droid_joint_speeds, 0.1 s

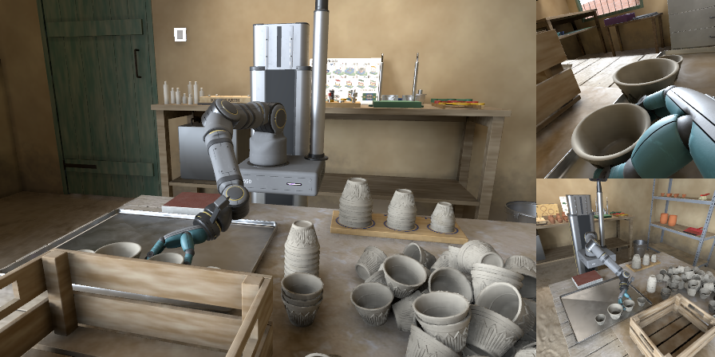R joints 23 81 47 69 38 -57 6, 727 -47 29, 84 11 -53, 13 -99 0, 49, tips 13 9 104, 18 72 106, 4 69 105. Torso joints 243. Base. Camera 1308 284 379, -94 -21 -25, -22 97 0

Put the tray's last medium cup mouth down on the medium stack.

[0.18, -0.49, 0.20, 0.57, 0.90, -0.27, -0.82, 0.58, 0.000, 0.000, 0.000, 0.007, -0.016, -0.010, 0.000, 0.000, 0.000, 0.000, 0.000, 0.000, 0.00]
